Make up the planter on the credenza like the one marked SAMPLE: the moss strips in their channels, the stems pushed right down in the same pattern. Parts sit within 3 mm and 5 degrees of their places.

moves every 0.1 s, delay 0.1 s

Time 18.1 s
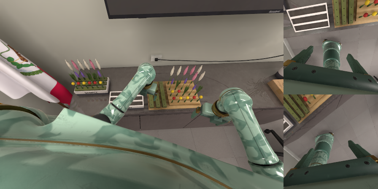C560 R578643297500600499595500469110e597603229 L503651337499600500595501469110e459608280

hold
R499497501 L493500500500499499500
R497494502 L483502502499498499500
R493490504 L469503503498497498500
R491486506 L456502504498496497500
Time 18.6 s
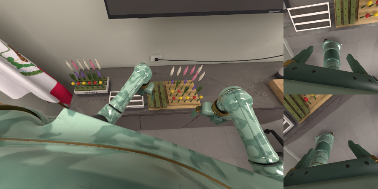C560 R577641298500600499595500469110e597602230 L497652337501600499596499471110e457609280

R490483507 L449499504499497497500
R490483507500501500500e512488516 L448496503500497497500
R490484507e517484517 L450492502
R491484506e517483518 L451488502501499499500e473502493
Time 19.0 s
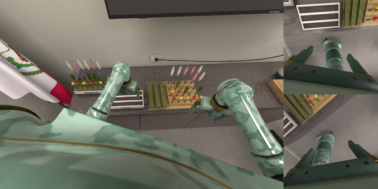C560 R573634301500600500595500468110e602597238 L473650339506600499597494476110e443612275

R492484506e513485517 L453484500501500498500e474501493
R491483507e510485517 L452479499502501499500e472499494
R490483507500501500500e510483518 L455475498503503500500e457493499
R490483507e509483518 L457471496503504500500e437484504
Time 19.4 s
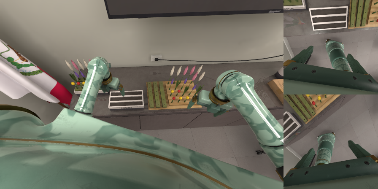C560 R569627304500600499595500468110e606592244 L455642339508600502596493474110e433612272

R490483507 L460467493503506500500e425473507
R490483507 L464464491502509501500e424462508
R490483506 L470460487502511502500e429453508
R491483506501501500500e506482517 L475458483502513503500
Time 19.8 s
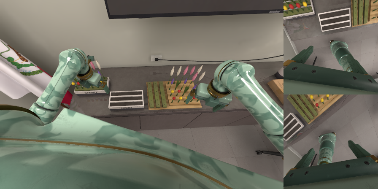C560 R565620307500600499594499467110e609585252 L438627335507600506593496463110e403601274

R493486506e506482515 L482463482501513504500
R495489504 L490474485500511503500
R497493502 L495485491499507502500
L498494496
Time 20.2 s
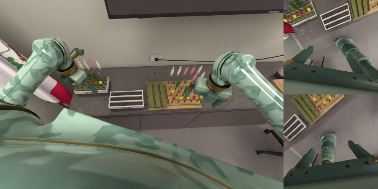C560 R562614309500600500594500466110e610579259 L431613329503600507585501447110e384585275

hold
R500500500
hold
Re504492503
R499499500e512479506
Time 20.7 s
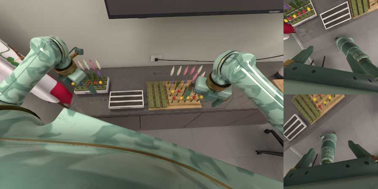C560 R562614309500600500594500466110e610578259 L431612328503600506584501446110e383582275

Re515470507
Re514467507
Re513466507
Re510466508
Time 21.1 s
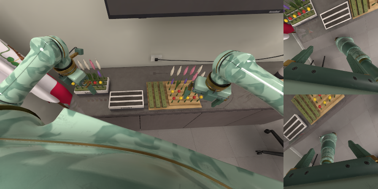C560 R562614309501600500594500466110e616567262 L431613328503600506584501446110e383582275

Re508465508
Re505463509
Re502464509
Re499465509
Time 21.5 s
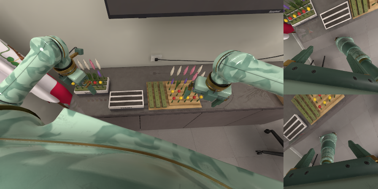C560 R562614309501600500594500466110e619547267 L431612328503600506584501446110e383582275

Re497465509
Re496466509
hold
hold
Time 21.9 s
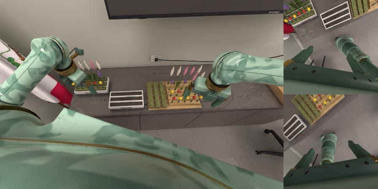C560 R562615309500600500594500466110e618536270 L431613328503600506584501446110e383583275

hold
hold
hold
B502501503
B506502507
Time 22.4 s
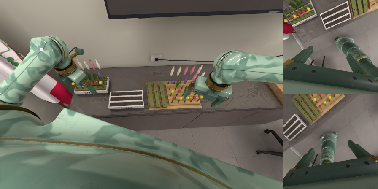C560 R562614309500600500594500466110e618535270 L431612328503600506584501446110e382582275

B510503512
B513504516
B517505520
B520506524
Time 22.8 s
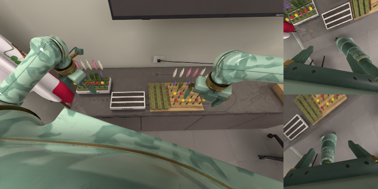C560 R562614309500600500594500466110e618535270 L431612328503600506584501446110e383582276

B523507528
B525508531
B527509534
B528509534
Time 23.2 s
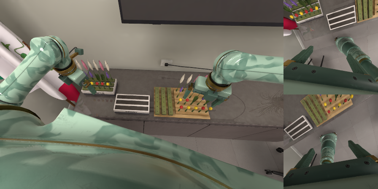C560 R562614310500600500594500466110e618535270 L431612328503600506584501446110e382582276

B530509535
B530510536
B528510536
B527509534
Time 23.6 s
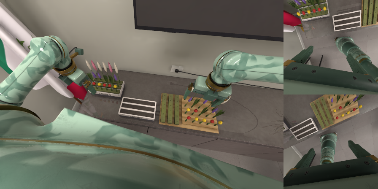C560 R562614309500600500594500466110e617535270 L431612328503600506584501446110e382582275

B526508531
B524508529
B522507527
B519506523
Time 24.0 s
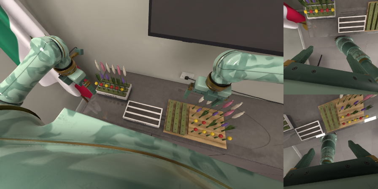C560 R562614309500600500594500466110e618535270 L431613328503600506584501446110e383582275

B515504518
B512503514
B509503511
hold
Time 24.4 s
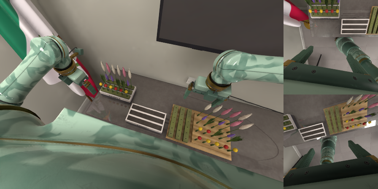C560 R562614309500600500594500466110e618535269 L431613328503600506584501446110e383582275

hold
hold
hold
hold
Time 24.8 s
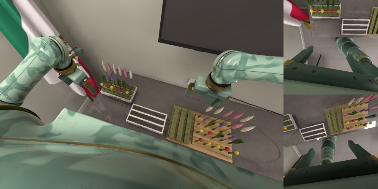C560 R562614309500600500594500466110e618535270 L431613328503600506584501446110e383582275

hold
hold
hold
hold
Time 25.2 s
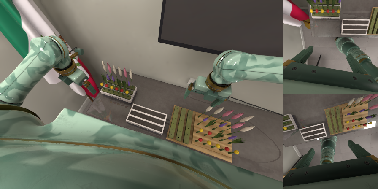C560 R562614309500600500594500466110e618535270 L431613328503600506584501446110e383582275

hold
R500502500 L500502500e495495501
R500506500e500505500 L500506500e489489504
R500509500e500509500 L500509500e486487505
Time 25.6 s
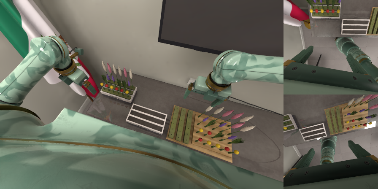C560 R562614309500600500594500466110e618535270 L431613328503600506584501446110e382581276

R500512500e500512500 L500512500e487490505
R500515499e500515500 L500515500e489495505
R500519499e500518500 L500519499e490499504
R500523500e500521501 L500522500e491501504
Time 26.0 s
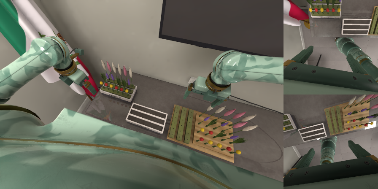C560 R562615309500600500594500466110e618535270 L431613328502600506584501446110e376572278

R500524500e500522501 L500523500e493503504
R500522500e500521500 L500522500e495505503
R500518499e500518500 L500518500e496506503
R500517499e500517500 L500517499e496507503
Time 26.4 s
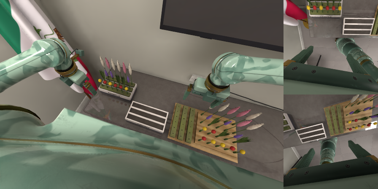C560 R562616309500600500594500466110e617536270 L431615328502600506584501446110e373564279

R500520499e500520500 L500520499e496508503
R500520500e500520500 L500519500e497509503
R500518500e500518500 L500517500e497509503
R500519500e500519500 L500519500e497509503
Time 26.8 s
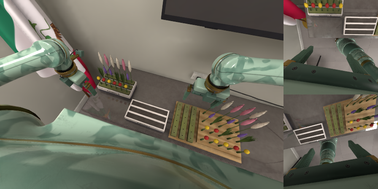C560 R562616309500600500594500466110e617535270 L431614328503600506584501446110e372559281

R500520499e500520500 L500521500e498510503
R500518500e501519500 L500518500e498510503
R500519500e501519501 L500518500e498510503
R500520500e501520501 L500520499e498511503
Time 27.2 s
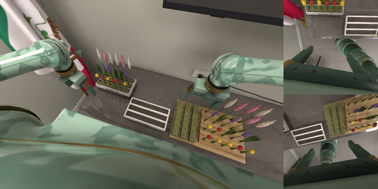C560 R561616309500600500594500466110e617535270 L431614327503600506584501446110e371555282

R500521500e501521501 L500521500e499512503
R500520499e501520501 L500520500e499511503
R500519499e501519501 L500518500e499511503
R500520500e501520501 L500520499e499513502
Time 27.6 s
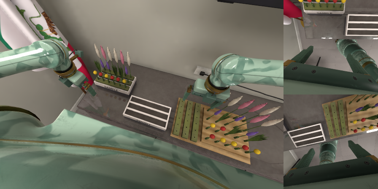C560 R561616308500600500594500466110e617535270 L431614327503600505584501446110e370551283

R500520500e501521501 L500521499e499515502
R500520500e501521501 L500521500e500516502
R500520500e501520501 L500520500e500517501
R500518499e501518501 L500517500e500517500
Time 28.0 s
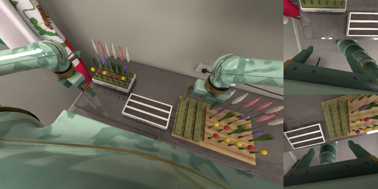C560 R561616307500600500594500466110e617535269 L430614325503600505584501446110e370548283

R500517499e501516501 L500516500e500516500
R500515500e501515502 L500515500e500515500
R500514500e501515502 L500514499e500517499
R500515500e501516502 L500515499e500519499
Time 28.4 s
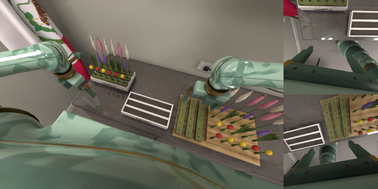C560 R561617306500600500594500466110e617536269 L430615325503600505584501446110e369548282

R500518500e501518502 L500518500e500521499
R500517500e501518502 L500517500e500520499
R500517500e501517502 L499517500e500519499
R500517499e501517502 L500517499e500520499
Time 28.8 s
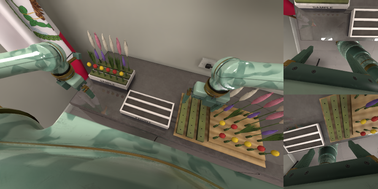C560 R560616305500600500594500466110e618535268 L430615323503600505584501446110e369549280

R500517499e502517502 L500517499e500521499
R500519500e502520503 L500519500e500523499
R500521500e502521503 L500521500e500525499
R500520500e502520503 L500520500e500526498
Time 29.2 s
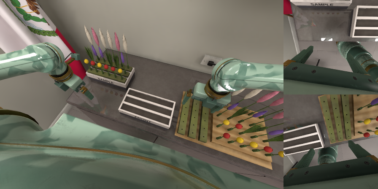C560 R560616303500600500594500466110e618535268 L429614322503600505584501446110e368550278

R500517500e502519503 L500517500e500525498
R500514499e502517503 L500514499e500523498
R500511499e502512502 L500511499e500516498
R500507500e501507501 L499507500e500509499
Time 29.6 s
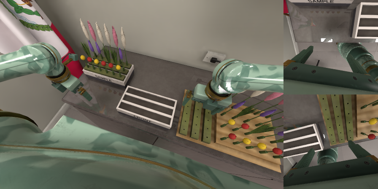C560 R559614301500600500594500466110e618534267 L428612319503600505584501446110e368551274

R500503500 L499503500
hold
hold
hold
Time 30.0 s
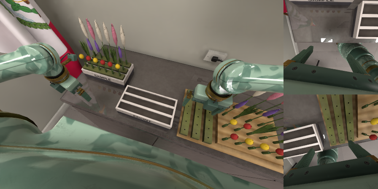C560 R559614300500600500594500466110e618533267 L428612319503600505584501446110e368552274

R500508499500500500460
R500517500500500500460
R500530500500500500460
R500541500500500500481
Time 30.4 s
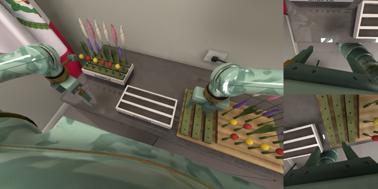C560 R559619300500600500594500466070e618536267 L428612319503600505584501446110e368552274

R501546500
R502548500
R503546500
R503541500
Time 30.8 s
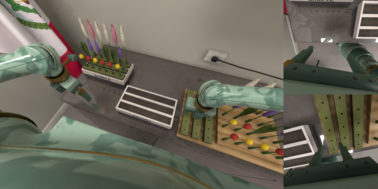C560 R559642300500600500594499466050e614552268 L428612319503600505584501446110e367552274

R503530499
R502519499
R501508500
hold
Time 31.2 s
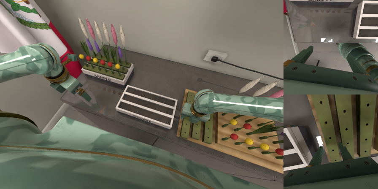C560 R560651300500600500594500467050e613558268 L428612319503600505584501446110e367552274

hold
R500500500
R500500497
R498500484
R498500473
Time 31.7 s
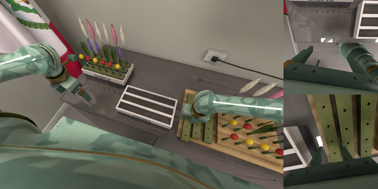C560 R560651299500600500594500466050e613558267 L428612319503600505584501446110e367552273

R499500480500500501500
R499500492
R499500499
L500500500
